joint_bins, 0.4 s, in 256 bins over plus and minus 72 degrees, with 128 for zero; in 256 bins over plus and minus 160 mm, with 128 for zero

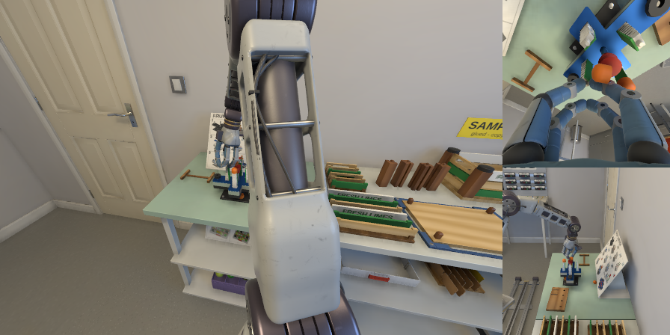R joints 41 25 97 17 62 148, 760 -309 155, 13 22 -97, -95 31 -6, 4, tips 18 -8 145, 18 12 146, -18 6 143, -18 -6 143. Torso joints 315. Base. Head -52 31. Camera 295 119 511, 52 -68 -51, -79 -61 0

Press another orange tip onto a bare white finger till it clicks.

128 128 128 128 128 128 51 128 108 133 128 152 136 128 151 135 128 105 135 128 128 128 128 128 128
